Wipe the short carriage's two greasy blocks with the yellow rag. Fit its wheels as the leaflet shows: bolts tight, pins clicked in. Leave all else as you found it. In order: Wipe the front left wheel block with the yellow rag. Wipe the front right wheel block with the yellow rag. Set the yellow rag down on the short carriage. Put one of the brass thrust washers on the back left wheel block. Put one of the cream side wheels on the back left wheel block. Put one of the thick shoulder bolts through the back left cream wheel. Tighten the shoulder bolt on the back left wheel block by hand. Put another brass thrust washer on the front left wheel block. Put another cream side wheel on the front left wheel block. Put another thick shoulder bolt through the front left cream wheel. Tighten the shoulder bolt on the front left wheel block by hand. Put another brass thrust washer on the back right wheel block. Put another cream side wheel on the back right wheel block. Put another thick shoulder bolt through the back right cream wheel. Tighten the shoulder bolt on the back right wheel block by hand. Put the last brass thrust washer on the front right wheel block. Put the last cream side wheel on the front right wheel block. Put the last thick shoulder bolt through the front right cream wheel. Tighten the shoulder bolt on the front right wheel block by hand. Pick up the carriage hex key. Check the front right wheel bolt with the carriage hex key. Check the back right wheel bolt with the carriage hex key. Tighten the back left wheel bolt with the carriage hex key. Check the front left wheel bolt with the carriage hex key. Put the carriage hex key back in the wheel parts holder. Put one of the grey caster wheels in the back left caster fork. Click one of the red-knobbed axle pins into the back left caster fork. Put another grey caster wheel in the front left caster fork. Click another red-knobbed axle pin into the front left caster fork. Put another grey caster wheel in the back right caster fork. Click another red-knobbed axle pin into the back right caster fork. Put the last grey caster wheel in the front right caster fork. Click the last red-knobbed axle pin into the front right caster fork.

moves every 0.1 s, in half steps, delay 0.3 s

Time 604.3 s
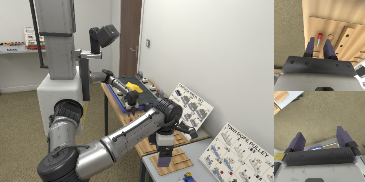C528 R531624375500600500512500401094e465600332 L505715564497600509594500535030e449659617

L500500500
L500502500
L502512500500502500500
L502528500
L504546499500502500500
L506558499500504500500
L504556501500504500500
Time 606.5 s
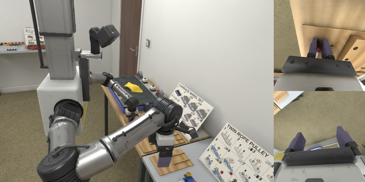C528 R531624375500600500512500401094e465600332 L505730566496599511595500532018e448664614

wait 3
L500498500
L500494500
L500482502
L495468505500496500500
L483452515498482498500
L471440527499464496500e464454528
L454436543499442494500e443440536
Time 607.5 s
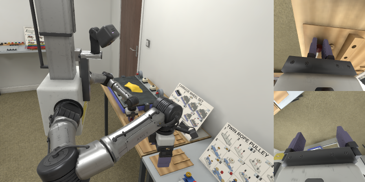C528 R531624375500600500512500401094e465600332 L505727566496599511595500533018e448663615

L441438555497426493500
L432440561495418493500
L430440563495414493500
L430440563495412493500
L430440561495414495500
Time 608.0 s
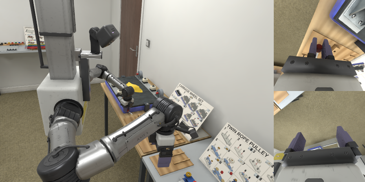C528 R531624375500600500512500401094e465600332 L496713575497600508574496568018e436650623

L432444561496414497500
L434452559496418497500
L446478549496432497500e430430483
L459508537496448497500
L478538520498470500500
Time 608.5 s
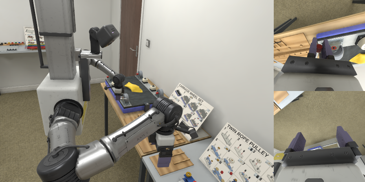C528 R531624375500600500512500401094e465600332 L475695593499600502493498600018e409623626

L490556508500488500500
L498552502
L498534500
L500516500500500500500
hold
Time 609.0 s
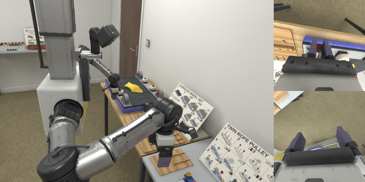C528 R531624375500600500512500401094e465600332 L467702600500600500461500592018e401614624

hold
L500500500
hold
L508500503
L513500506
L515500507
L513500506
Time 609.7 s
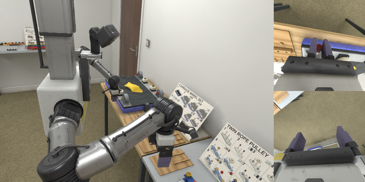C528 R531624375500600500512500401094e465599332 L467705600500600500461500592018e403616625

hold
hold
hold
L506500501
L509500504
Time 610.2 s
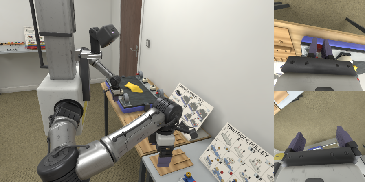C528 R531624375500600500512500401094e465599332 L470706602500600500461500592018e404618625

L511498504
L511500504
L508500501
hold
hold
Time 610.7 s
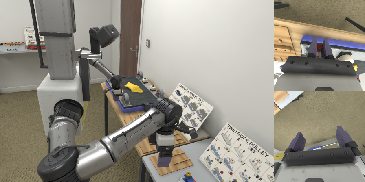C528 R531624375500600500512500401094e465599332 L472705602500600500461500592018e405618626

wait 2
L508500501
L513500504
L515500505
L515500505
L513500504
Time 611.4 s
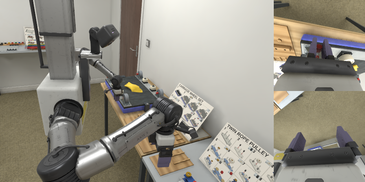C528 R531624375500600500512500401094e465599332 L473705603500600500461500592018e406619626

hold
hold
hold
L502500500500500500513
hold
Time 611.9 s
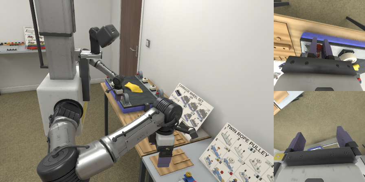C528 R531624375500600500512500401094e465600332 L476705604500600500461500592017e407621626

hold
hold
hold
L500500500
hold
hold
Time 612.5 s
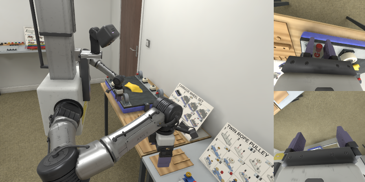C528 R531624375500600500512500401094e465600332 L476705604500600500461500592030e407621626

L498500500
L489500496
L477502490
L475502490
L477502492
L487500494
hold
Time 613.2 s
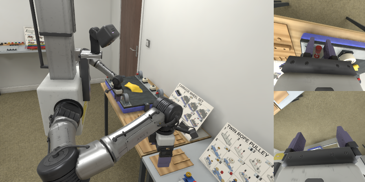C528 R531624375500600500512500401094e465599332 L474705603500600500461500592030e406620626

L500500500
hold
L500500500500500500470
hold
hold
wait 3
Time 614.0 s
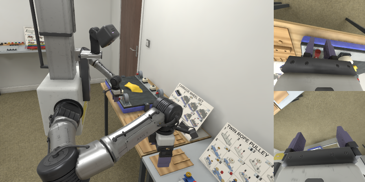C528 R531624375500600500512500401094e465600332 L471706602500600500461500592030e405618625

hold
hold
hold
hold
hold
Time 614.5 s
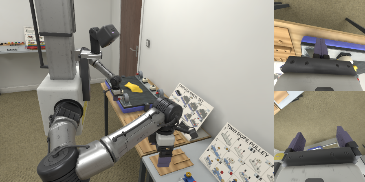C528 R531624375500600500512500401094e465599332 L471706602500600500461500592000e405618625

L502500502
L504500503
L508500503
L513500504
L519500507
L523500510
L526500511
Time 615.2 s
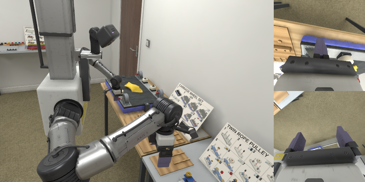C528 R531624375500600500512500401094e465599332 L471706602500600500461500592000e405618626

L526500511
L525500510
hold
hold
hold
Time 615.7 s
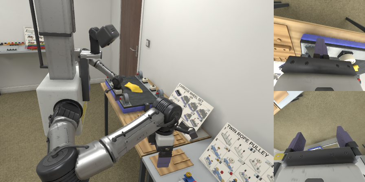C528 R531624375500600500512500401094e465600332 L474706603499600500461500592000e407620626

L511500504
L517500507
L523500510
L526500511
L525500510500500498500
L521500508
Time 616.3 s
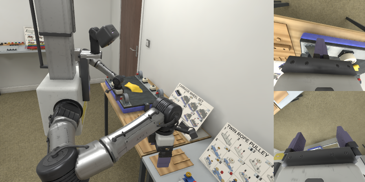C528 R531624375500600500512500401094e465599332 L475706604499600500461500592000e407621626

L517500507
hold
hold
L509498504500500498530
L504490501
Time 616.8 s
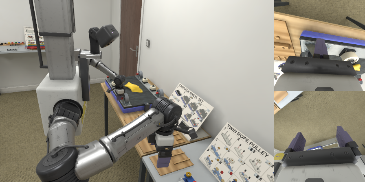C528 R531624375500600500512500401094e465599332 L478706605499600500461500592000e409623626

L500466500
L500440500500500498500
L502436500
L504450501
L502474500
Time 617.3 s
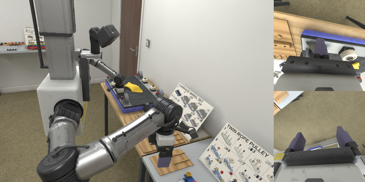C528 R531624375500600500512500401094e465600332 L478701605500600500461500592002e407621626

L500492500
hold
hold
L511490516500500500530
L522478534
L540460560
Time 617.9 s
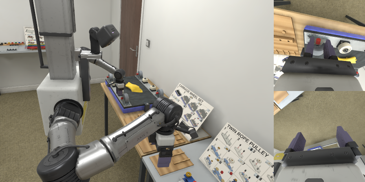C528 R531624375500600500512500401094e465599332 L478692605500600500461500592030e404617625

L553446579
L561438590
L564436595
L562438594
L557442588
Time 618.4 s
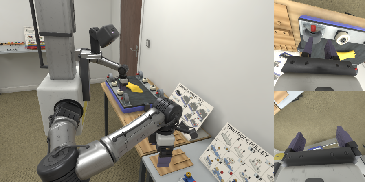C528 R531624375500600500512500401094e465599332 L486684617500600500461500592041e407619626

L545456567
L531472544
L515488521
L505496507
hold
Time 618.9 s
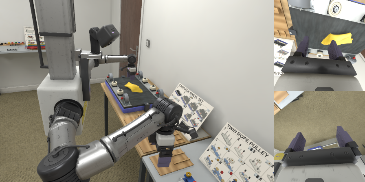C528 R531624375500600500512500401094e465599332 L501668640500600499461501592060e421630627

hold
hold
hold
hold
hold
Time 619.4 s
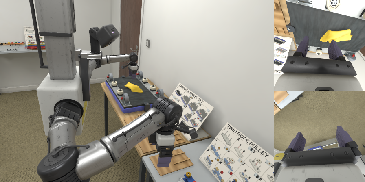C528 R531624375500600500512500401094e465599332 L503667643500600500461500592060e424631627

hold
hold
hold
hold
hold
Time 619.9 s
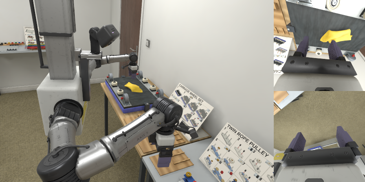C528 R531624375500600500512500401094e465599332 L503667643500600500461500592060e424631627

done
